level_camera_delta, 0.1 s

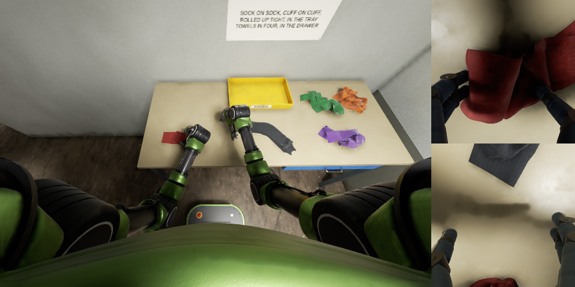R 73 796 507, 0 100 0, 51 0 -86, 126, tips 0 -75 145, 12 74 147, -12 74 147. L -131 830 424, -6 100 7, -65 -9 75, 89, tips 0 54 145, 12 -52 147, -12 -52 146. Base. Head 0 63. Camera 1674, 0 89 45, 100 0 0

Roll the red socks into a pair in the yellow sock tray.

R500500500t500500500i500500500m500500500 L500495500499500499501t500501501i500500500m500501500 B500500500 E500500
